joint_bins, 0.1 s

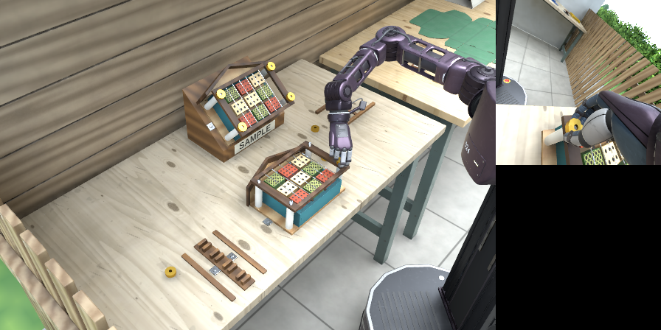R joints 91 59 -103 110 116 -54 -54, 421 -136 120, 0 0 -100, -5 100 0, 20, tips 15 22 107, 19 55 105, 3 55 104, -8 34 55, -18 33 50. Torso joints 662. Base. Camera 718 924 1076, -1 -74 -67, -100 2 0

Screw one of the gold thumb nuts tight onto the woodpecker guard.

131 132 124 137 111 139 160 17 128 128 128 128 128 128 128 128 128 128 128 128 128 128 128 127 128 128 128
